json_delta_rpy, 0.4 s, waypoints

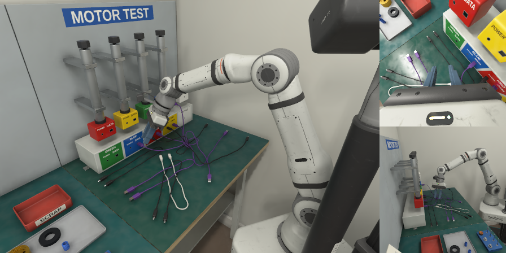R 502 421 141, 0 50 -86, 100 0 0, 30. Base. Camera -269 484 616, 83 -26 -49, -30 -95 0

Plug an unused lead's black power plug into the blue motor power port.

{"arm": {"position": {"x": -51.2, "y": 107.8, "z": -47.0}, "rotation": {"roll": -0.2, "pitch": 0.5, "yaw": 26.1}}, "base": {"forward": 0.2, "left": 0.0, "turn_left": 0.0}}
